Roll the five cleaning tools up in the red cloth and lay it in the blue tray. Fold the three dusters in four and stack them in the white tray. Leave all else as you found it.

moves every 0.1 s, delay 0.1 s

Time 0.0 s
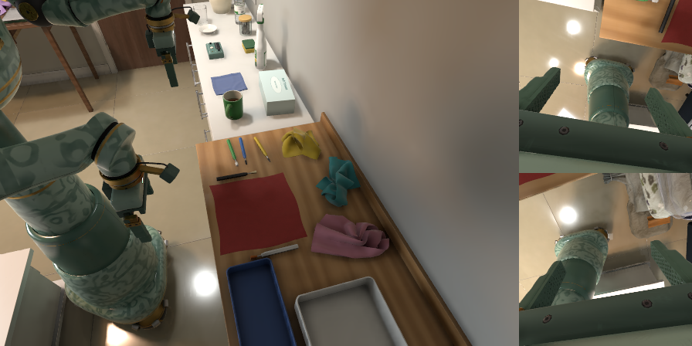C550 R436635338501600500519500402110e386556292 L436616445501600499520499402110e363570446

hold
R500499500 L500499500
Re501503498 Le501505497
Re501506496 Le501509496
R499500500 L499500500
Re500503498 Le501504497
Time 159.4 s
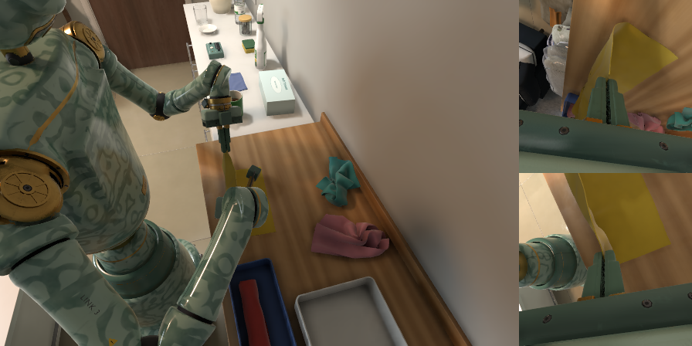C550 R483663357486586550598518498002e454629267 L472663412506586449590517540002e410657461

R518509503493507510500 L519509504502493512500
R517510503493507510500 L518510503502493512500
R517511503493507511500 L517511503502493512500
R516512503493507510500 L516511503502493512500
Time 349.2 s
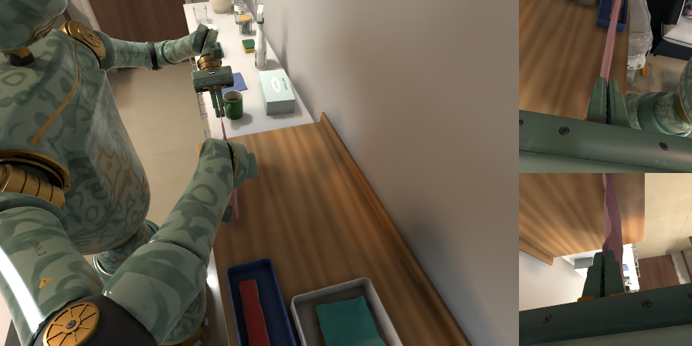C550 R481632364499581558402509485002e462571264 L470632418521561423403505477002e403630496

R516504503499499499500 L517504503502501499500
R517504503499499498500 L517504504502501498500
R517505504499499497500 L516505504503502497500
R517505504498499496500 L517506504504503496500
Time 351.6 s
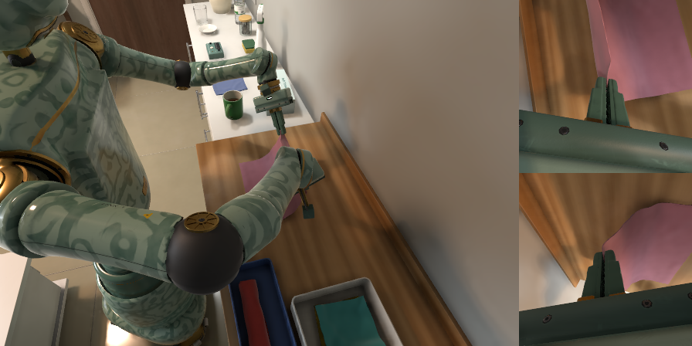C550 R526659373525587543415541467002e480582292 L515659427529579446413545519002e431635473

R502505501 L502505501
R500501500499500499500
hold
L500499500
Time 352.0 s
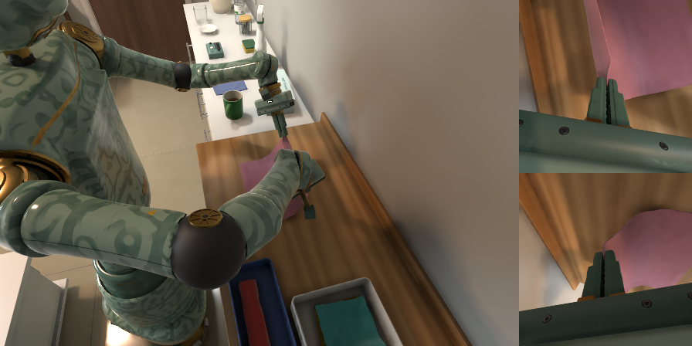C550 R527660373527587542416543466002e480583293 L516660427530579447415547522002e431636473

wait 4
L499500500
R499503500500500498500 L496503500502501498500
R497507501499499497500 L494506500503502497500e493507499
R495508501499499497500 L492508500503503497500
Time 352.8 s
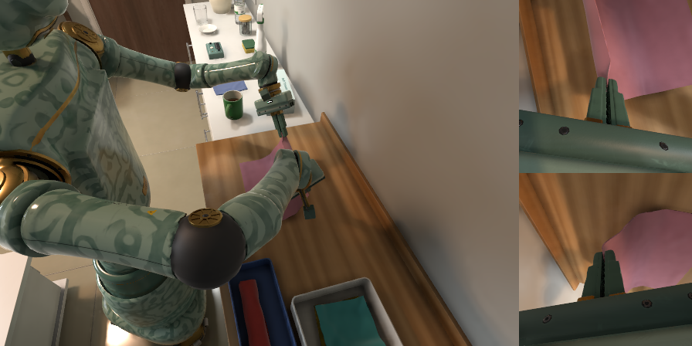C550 R527661373528587541417543466002e480583293 L516660427531580448415548523002e431636473

R495508501499499497500 L492508500503503497500
R494509500498499497500 L491509499503502497500
R493509499498499497500e500507498 L490509499503502497500
R492509498498499497500e499513493 L490509499503503497500
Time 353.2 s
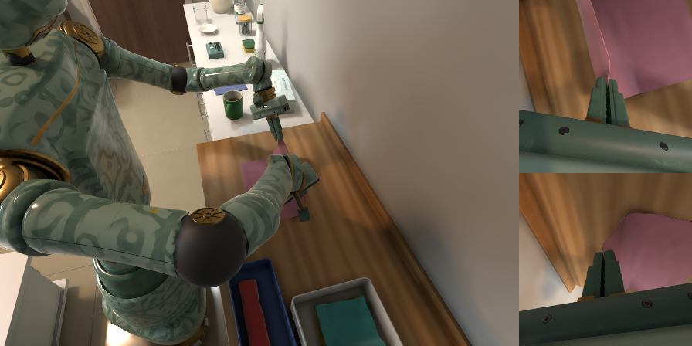C550 R525665373531586540419546464002e481584294 L512665427533581451418550528002e427640473

R490509498499499497500e499516493 L490509498504503497500
R489509498499499496500e498517491 L489509497504503496500
R488509498498499496500e497519490 L487510497504503496500
R487510497498499496500e497519492 L487510498504503496500
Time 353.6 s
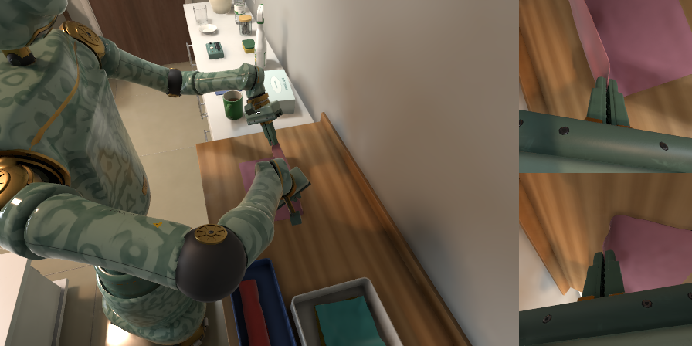C550 R521669373535586538422549461002e480590291 L508669426535581454422553534002e422643474

R486510497498499496500e496519491 L487509498504503496500
R486510497498498496500e495520491 L486509497504503497500
R486510497498498496500e493527490 L485509496504503497500
R484510497498499496500e490534488 L485510496504503496500
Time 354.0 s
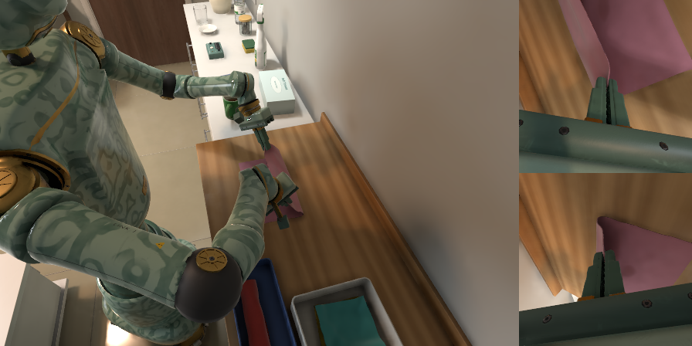C550 R515673372539585536426552458002e478599287 L502673425538582457427555541002e416646475

R484510497499499496500e488536489 L485510497504504496500
R485510497499499497500e486534491 L484510497503503497500
R484511496499499497500e485532492 L483511497503502497500
R483511497499499497500e485529493 L483511496503502497500
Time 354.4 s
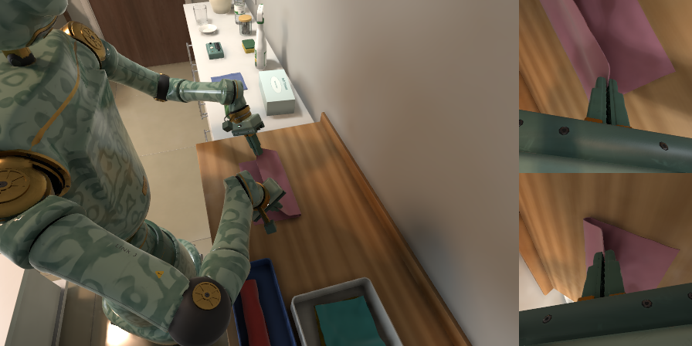C550 R509678370543583535429555455002e473613283 L496678424540582460432556548002e409649476

R483511497499500497500e486527495 L483511496503502497500
R485510496498500497500e486523496 L485509497502502497500
R486508497e487519496 L486508497502502498500
R488506498499499498500e489514497 L488506497
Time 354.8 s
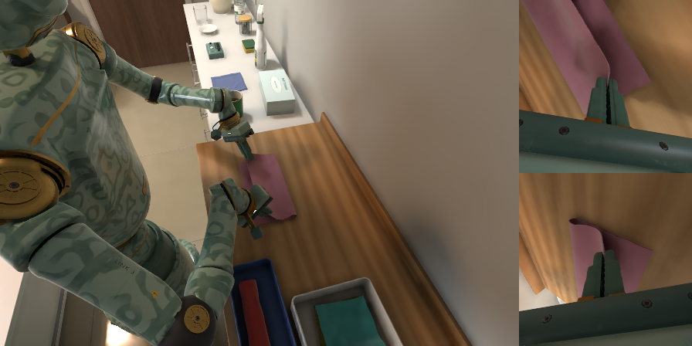C550 R501683369546582533432557453002e467625280 L488683422543582463436557552002e402652477

R490505498e492510497 L490505498501501500500
R495503498500500500500e496505498 L495502499
hold
hold
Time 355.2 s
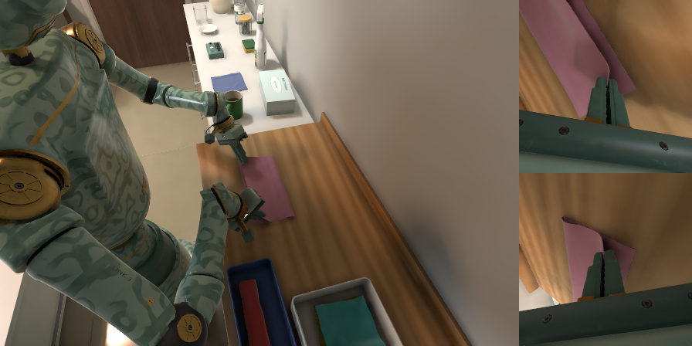C550 R498685368547582533433557453002e463630279 L484685421543582463438557554002e398652477

hold
R495502500 L496502500
R491504500e493509498 L493504499
R491504499e491511498 L493504499
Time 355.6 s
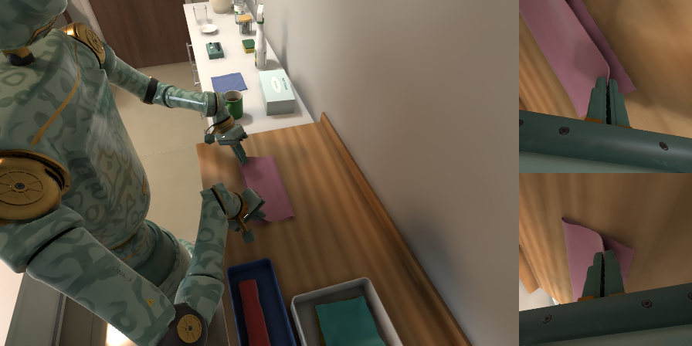C550 R497686368547582533433557453002e463630279 L484686421543582463438557554002e398652477

R493504499e492509498 L495503499
R496503499e493508499 L497503500
R498503500500500500510e494507499 L499503501499500499506
R499502500500500500507e495506499 L499502501
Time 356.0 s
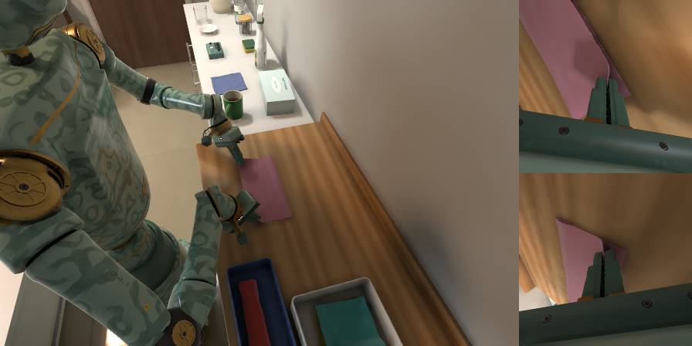C550 R494687367547582533433557453002e459634278 L482687421543582463438557554002e396653478

R499500499500500500504e495506499 L498500501500500500507
R498499499e494506498
R498499498e494505498 L498499501
R496498497e493505497 L497499502
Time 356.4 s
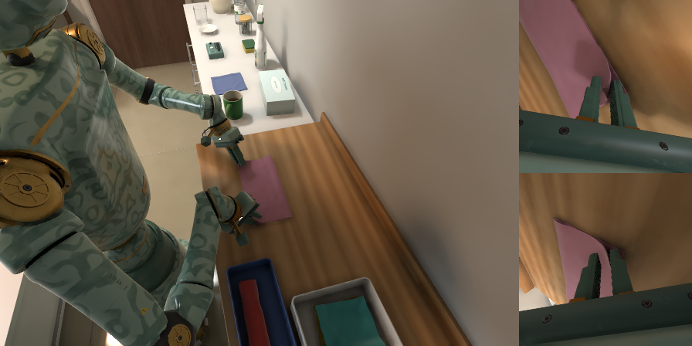C550 R493688367546582533433557453014e457637278 L481688422544582463438557553014e395653478

R494498496500500500503e492505495 L495498503500500500503
R492498494e491505494 L493498505
R490498493e490504493 L491498507
R490498494e491504493 L491497507
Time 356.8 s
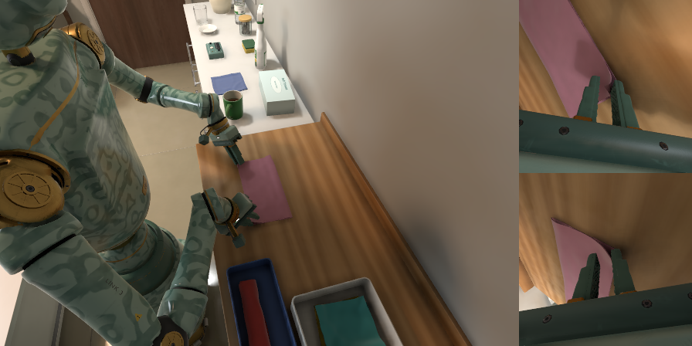C550 R491687365546582533433557453017e454639276 L479687423544582463438557553017e393652480

R492497494500500500505e491504494 L490496508500500500505
R493493495e493503495 L491493510
R495488496500500500503e495502496 L491487511500500500503
R496485497e495503498 L490481512
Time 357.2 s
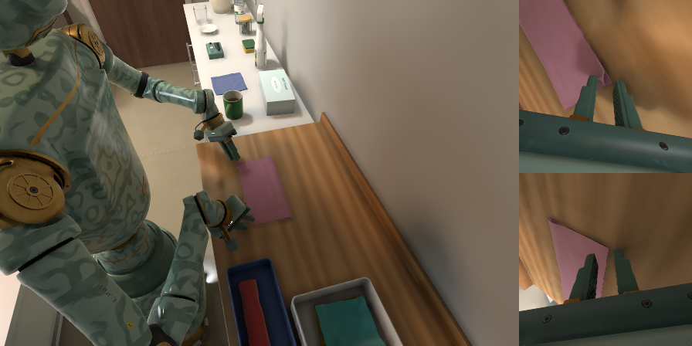C550 R487685363546582533433557452022e450640273 L475685427544582463438557553022e389649484

R497482497e495504499 L491478512
R498487499e496503500 L494486507
R499496500e499501501
hold
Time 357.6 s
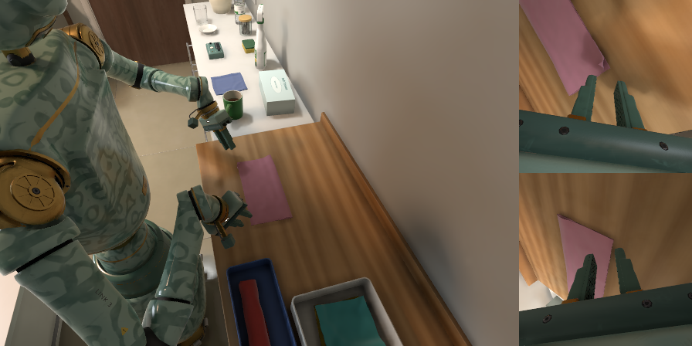C550 R486679362546582533433557452025e448642273 L472678431544582463438557553025e386644490

L500500500
R500499500499499500500
R501498504497494501500e503502505
R503497508494489502503e506503511
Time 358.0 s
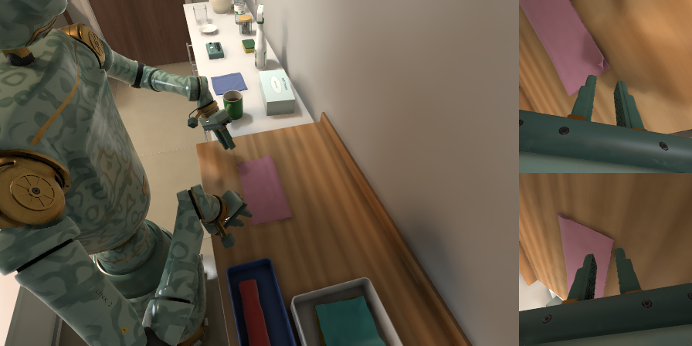C550 R486679362546582533433557452025e448642273 L472678431544582463438557553025e386644490

R504497510493486503500e511500513
R504497511493486503500e516496514
R504497512493486502500
R504496514493486503503
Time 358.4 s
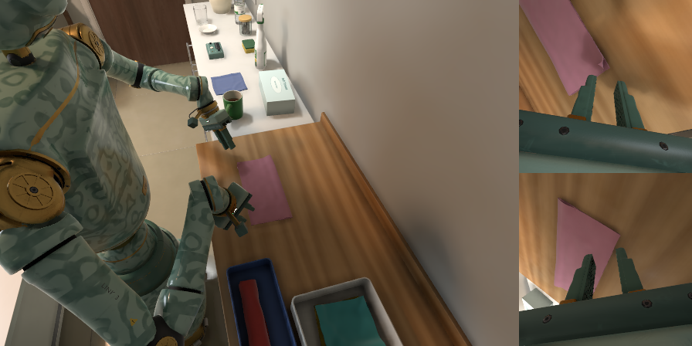C550 R488678366536587533442549435028e453642278 L472678432544582463438557553025e387644490

R505497515492486503500
R506498517492486503500
R507499518493486503500
R507500519493487503503
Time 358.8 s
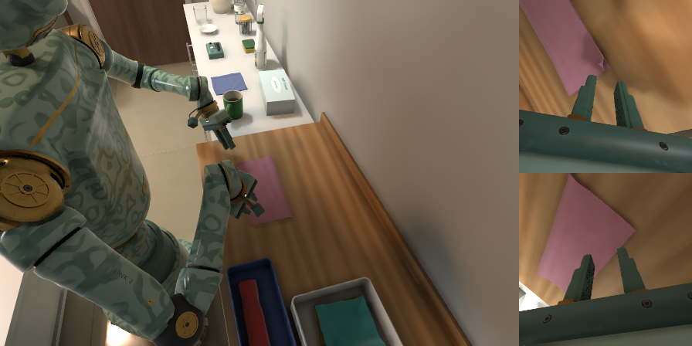C550 R490677373526592529456538418031e461639287 L472678432544582463438557554025e387644490

R506502520493487502500
R506503520493486502500
R507505520492486503500
R507506520492486503504
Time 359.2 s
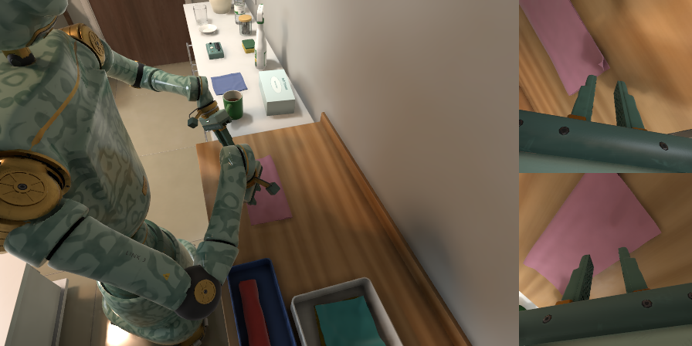C550 R493678381516596523473527407034e467636299 L472678432544582463438557554025e387644490

R506507519493486503500
R506508517493486502500
R505508515493487502500
R505508514493487502503
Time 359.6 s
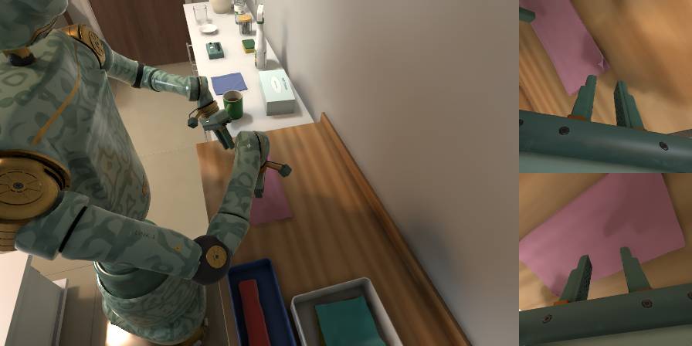C550 R496681390508599514494514401038e471634314 L472678432544582463438557554025e387644490

R504508513493486502500
R504507511493487502500
R503506510495490502500
R503505508496492501500
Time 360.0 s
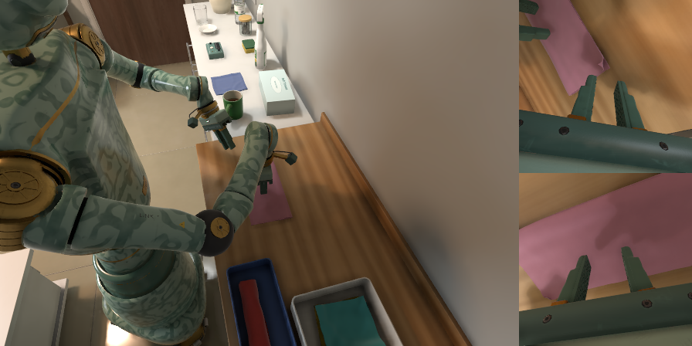C550 R499685396502600503514503401041e471631326 L472678432544582463438557553025e387644490

R502502505
hold
hold
hold
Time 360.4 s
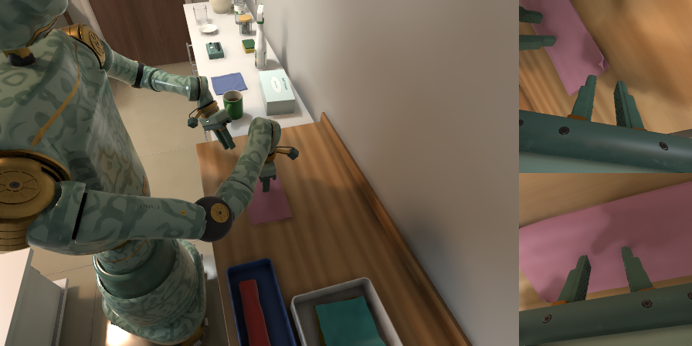C550 R500687398500600500521500402041e471630332 L472678432544582463438557553025e387644490

R499503500
R499506500500500501500
R499506500
R499505500
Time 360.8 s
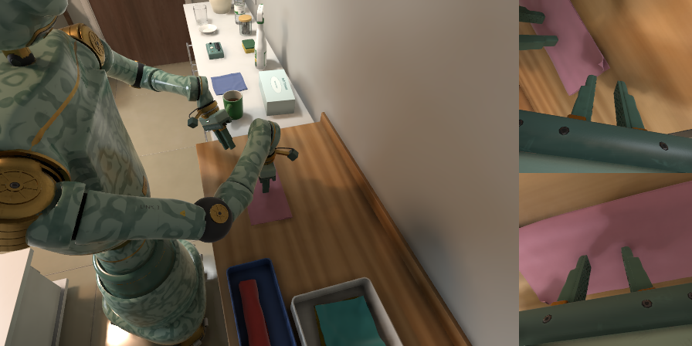C550 R499688398500600500521500402041e470630332 L472678432544582463438557553025e387644490

hold
hold
R500500499
hold
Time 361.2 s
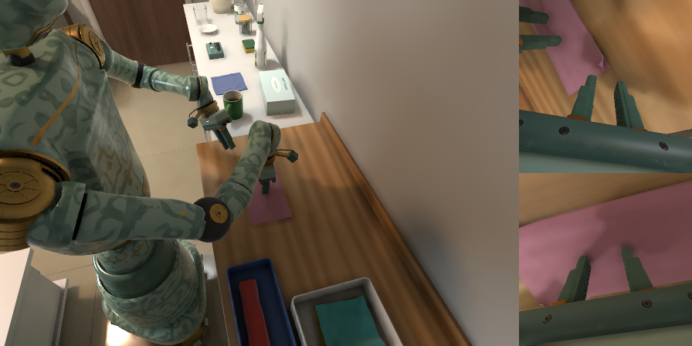C550 R499689398500600500521500402041e470631332 L472678432544582463438557553025e387644490

hold
hold
R500501500
R500503500
R499504500
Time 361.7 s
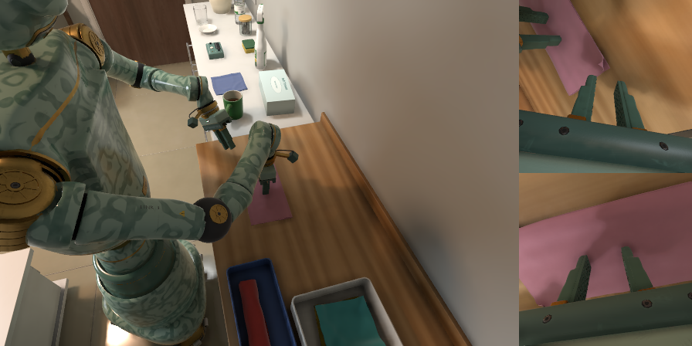C550 R499690398500600500521500402041e470631332 L472678432544582463438557553025e387644490

R499504500
R500503500500500500495
R500504500
hold
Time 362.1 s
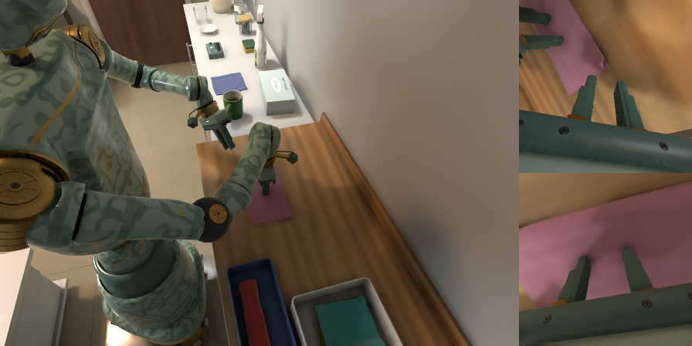C550 R499691398500600500521500402036e469631333 L472678431544582463438557554025e387644490

hold
hold
R499503499
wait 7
R500504499
hold
hold
R499503499
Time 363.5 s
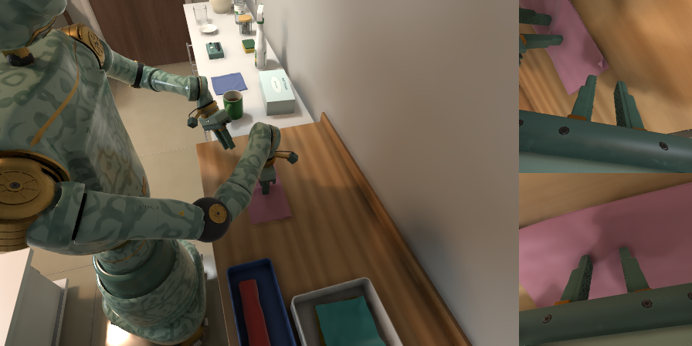C550 R499691398500600500521500402036e469631333 L472678432544582463438557553025e387644490

hold
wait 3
R500504500
hold
R499503499
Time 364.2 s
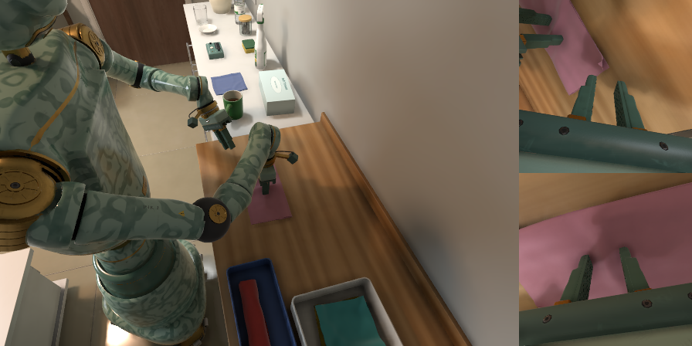C550 R499691398500600500521500402036e469631333 L472678431544582463438557553025e387644490

hold
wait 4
R500504499
hold
hold
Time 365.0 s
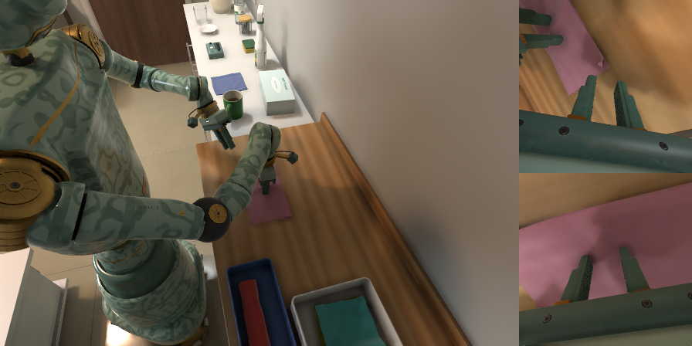C550 R499691398500600500521500402036e469631333 L472678432544582463438557553025e387644490

R499503499
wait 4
R500504499
hold
hold
R499503499
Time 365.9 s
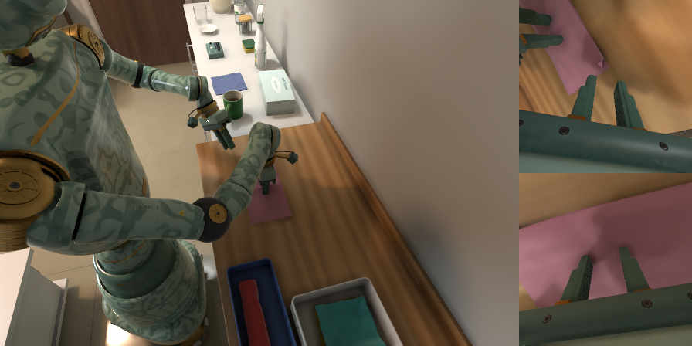C550 R499691398500600500521500402036e469631333 L472678432544582463438557553025e387644490

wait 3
R500504499
hold
hold
R499503499
hold
hold
